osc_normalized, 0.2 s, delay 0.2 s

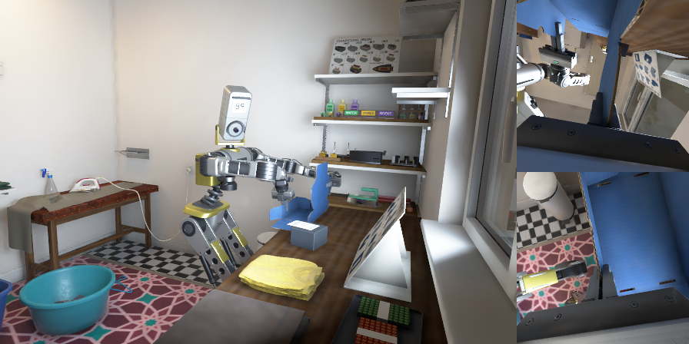R 323 107 45, 6 39 -92, 100 -6 5, 3. L 500 272 164, -6 -100 -3, 100 -7 1, 3. Base. Camera 833 -1525 507, -38 91 -16, 92 39 3

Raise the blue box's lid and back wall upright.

[-0.003, 0.001, 0.000, -0.013, 0.001, 0.008, 0.54, 0.002, 0.000, 0.003, 0.000, 0.000, 0.000, 1.00, 0.000, 0.000, 0.000]
